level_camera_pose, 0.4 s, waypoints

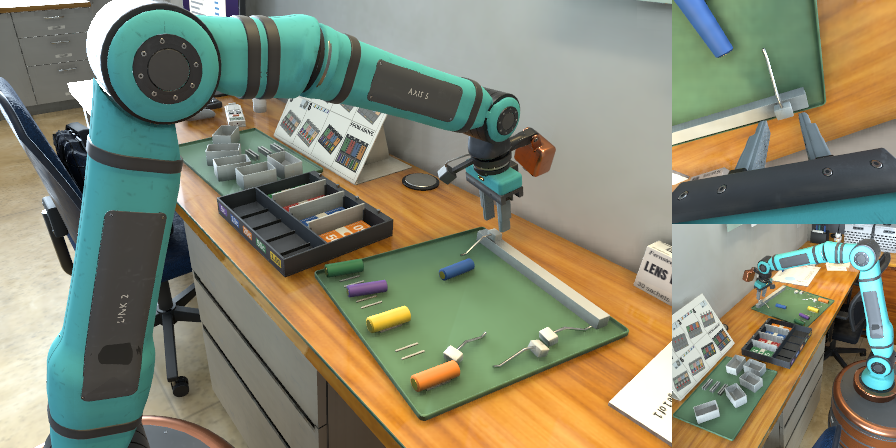R 311 490 865, 25 96 10, -36 -1 93, 38. Camera 561, 0 50 87, 100 0 0
R578623466525596510464499593038

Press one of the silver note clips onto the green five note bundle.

R578624466525596510463500593038
